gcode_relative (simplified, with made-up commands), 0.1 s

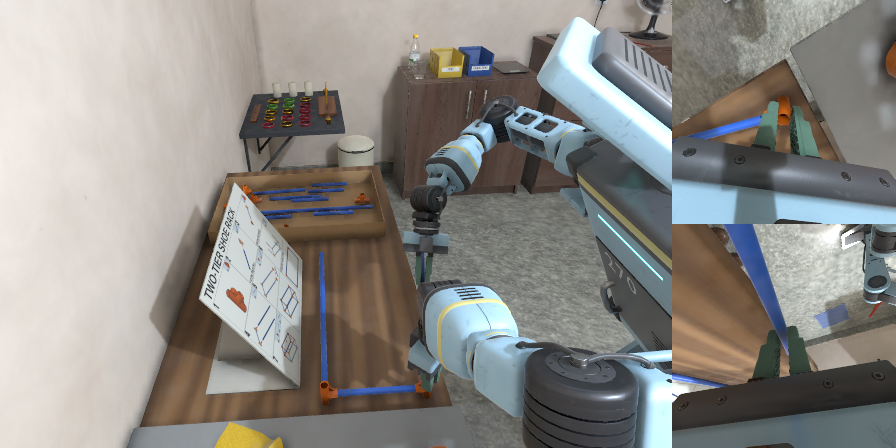R 406 -299 33, 10 50 -86, -98 19 -1, 11. L 454 10 50, 1 0 -100, 66 75 0, 15. Base. Camera 628 535 770, -1 -83 -55, -100 3 -3

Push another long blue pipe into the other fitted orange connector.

T1 G91 G1 X0.0 Y1.5 Z-0.1 A0.2 B0.1 C0.0 S0.0
T2 G91 G1 X0.0 Y0.0 Z0.0 A0.0 B0.0 C0.0 S0.4
